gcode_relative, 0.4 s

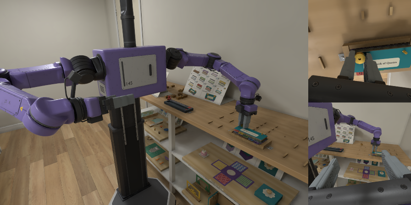R 371 -202 327, -18 98 -7, 95 19 23, 94. L 440 431 57, 0 0 -100, 95 -31 0, 23. Base. Camera 864 -389 505, -79 50 -35, 55 84 -5

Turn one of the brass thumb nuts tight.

T2 G91 G1 X0.0 Y0.0 Z0.0 A0.0 B0.0 C-47.7 S20.1
